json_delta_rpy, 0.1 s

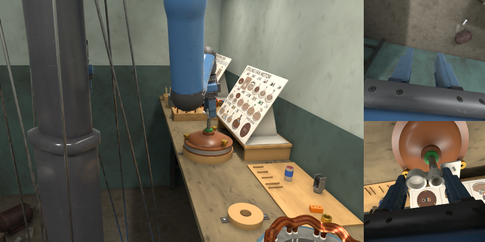R 492 -117 185, 9 -10 -99, 76 65 0, 64. L 348 458 217, 19 18 -97, -67 74 1, 40. Base. Camera -520 -591 515, 81 49 -32, 52 -85 2

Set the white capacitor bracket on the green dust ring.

{"right": {"position": {"x": 0.0, "y": 0.4, "z": -1.7}, "grip": 0.62}}
